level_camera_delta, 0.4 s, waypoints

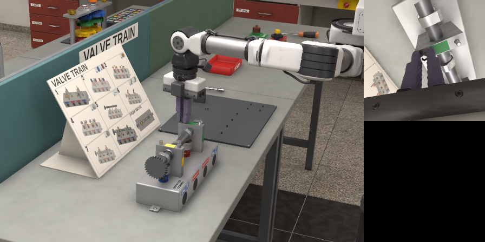R 25 656 1566, 0 100 1, 84 0 -54, 9. Base. Camera 1671, 1 39 92, 100 -3 0

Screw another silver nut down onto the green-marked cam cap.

R501500501500604501491
